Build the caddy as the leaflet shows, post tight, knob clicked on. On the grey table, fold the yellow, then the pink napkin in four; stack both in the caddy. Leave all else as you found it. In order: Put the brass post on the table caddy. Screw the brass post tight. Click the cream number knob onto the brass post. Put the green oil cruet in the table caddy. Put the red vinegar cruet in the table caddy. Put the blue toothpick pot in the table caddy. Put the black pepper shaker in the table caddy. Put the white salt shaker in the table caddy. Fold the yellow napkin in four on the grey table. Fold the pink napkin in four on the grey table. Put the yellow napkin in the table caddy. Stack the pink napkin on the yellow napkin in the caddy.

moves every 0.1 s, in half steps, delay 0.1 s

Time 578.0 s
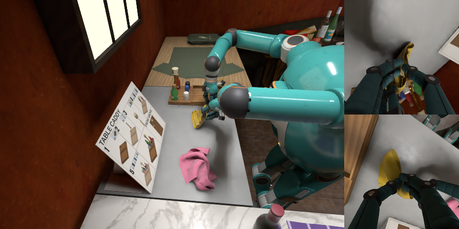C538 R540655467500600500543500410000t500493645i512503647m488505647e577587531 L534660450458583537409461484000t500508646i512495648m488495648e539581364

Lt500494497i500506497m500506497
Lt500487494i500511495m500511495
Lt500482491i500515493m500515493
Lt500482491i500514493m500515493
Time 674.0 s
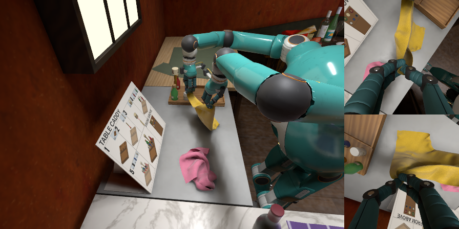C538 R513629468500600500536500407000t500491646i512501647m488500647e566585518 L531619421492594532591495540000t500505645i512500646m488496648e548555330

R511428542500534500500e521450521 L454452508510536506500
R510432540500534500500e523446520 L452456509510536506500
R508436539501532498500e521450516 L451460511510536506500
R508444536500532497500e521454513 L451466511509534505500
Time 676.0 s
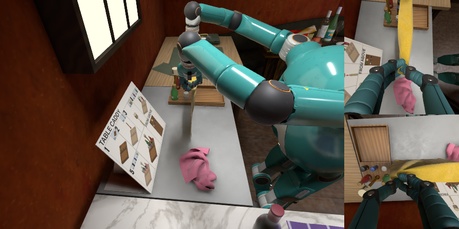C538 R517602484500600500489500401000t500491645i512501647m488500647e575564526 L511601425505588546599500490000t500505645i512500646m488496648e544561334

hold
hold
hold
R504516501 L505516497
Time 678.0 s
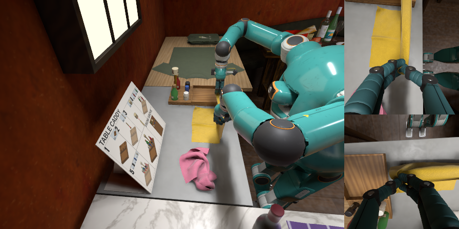C538 R554644481500600500489500401000t500491645i512502647m488500647e595578544 L548644419505588547599500489000t500504645i512499647m488496648e547576320

L507506498498500499500
hold
hold
hold
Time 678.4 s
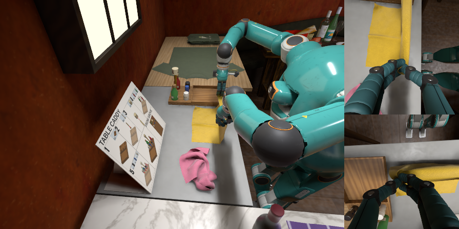C538 R556646481500600500489500401000t500491645i512502647m488500647e596578544 L549646419505588546599500489000t500504645i512499647m488496648e547577320

hold
R482504508 L482504506e496496507
R464510514 L463508513
R445516521 L443514522
R434522527 L434520527
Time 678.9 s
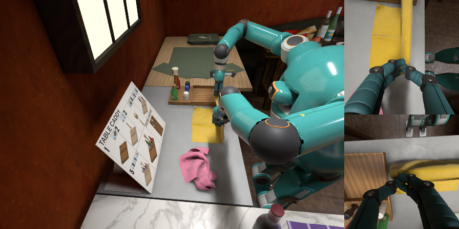C538 R551647483500600500489500401000t500491645i512502647m488500647e595579544 L544647421505588546599500489000t500504645i512499647m488496648e546577322

R434530527 L434528527
R438538523 L437536524
R443544520 L442544521502500501500
R450548518 L447548518
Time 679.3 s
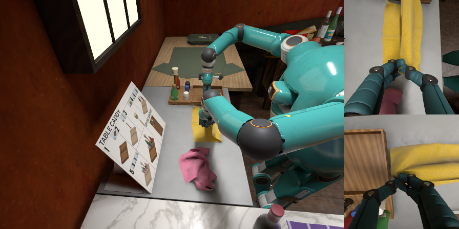C538 R536656489501600500489500401000t500491645i512502647m488500647e589586541 L529655427506589546599499489000t500504645i512499647m488496648e542585330

R458542514 L456542515e492526528
R470532511 L467532511
R483518507 L482518506
hold
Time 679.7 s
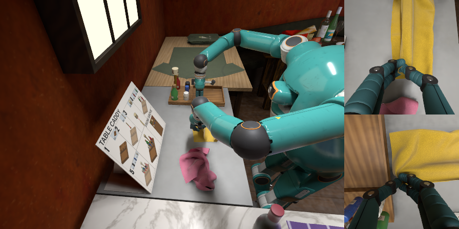C538 R529662492501600500489500401000t500491645i512502647m488500647e586589539 L522662430506588546599500489000t500504645i512499647m488496648e541589334

hold
hold
hold
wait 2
R499498502
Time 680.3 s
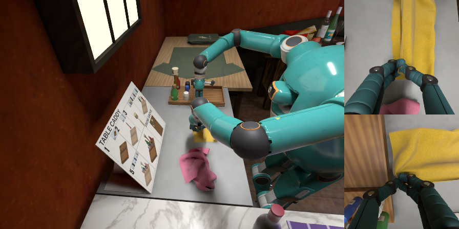C538 R529663492500600500489500401000t500491645i512502647m488500647e586590538 L522663430505588546599500489000t500504645i512499647m488496648e541590335

hold
hold
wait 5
R511488496 L511488496
R522474493 L527474494
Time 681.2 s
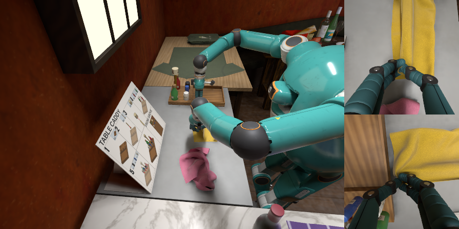C538 R529662492500600500489500401000t500491645i512502647m488500647e586590538 L522663430505588546599500489000t500504645i512499647m488496648e541590335

R535458490 L542460489
R546452487e519466514 L553456485
R550452485e521464513 L560458483
R551460486 L564468484
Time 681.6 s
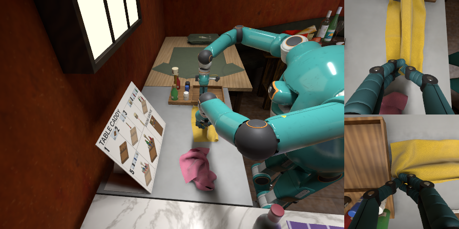C538 R537653489500600500489500401000t500491645i512502647m488500647e590583542 L532654427505588547599500489000t500504645i512500647m488496648e543582329

R550470488 L564480487
R550482491 L566492488
R550490491 L567500490
R552496492 L566506488e504494495
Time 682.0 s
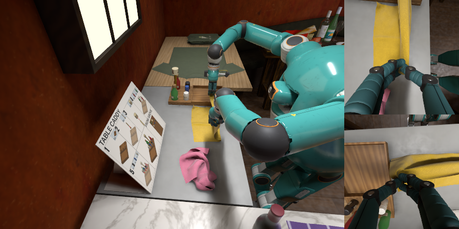C538 R547648487499600500489500401000t500491645i512502647m488500647e594580544 L544650425505588547599500489000t500504645i512500647m488496648e544580325

R543498493 L557510489
R532498493 L543506493
R518500497 L525506495498500499500
R504500501501500498500
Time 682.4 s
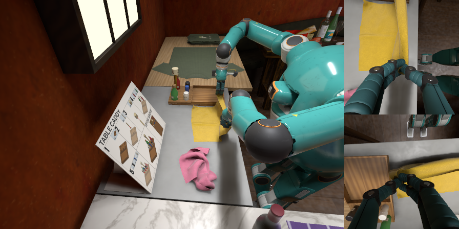C538 R556647485500600500489500401000t500491645i512502647m488500647e598578546 L557652423505588547599500489000t500504645i512500647m488496648e545580324

hold
hold
R500500500
hold
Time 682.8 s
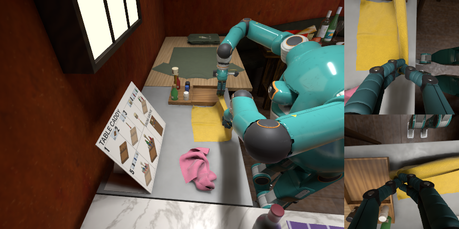C538 R557647485500600500489500401000t500492645i512502647m488500647e598578546 L558652423505588547599500489000t500504645i512499647m488496648e544580325

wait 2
R480504504500498500500 L482502503500498500500
R460510510500494500500 L462506507500494500500
R440516514500492500500 L441510513500492500500
R426522515500490500500 L427514514500490500500
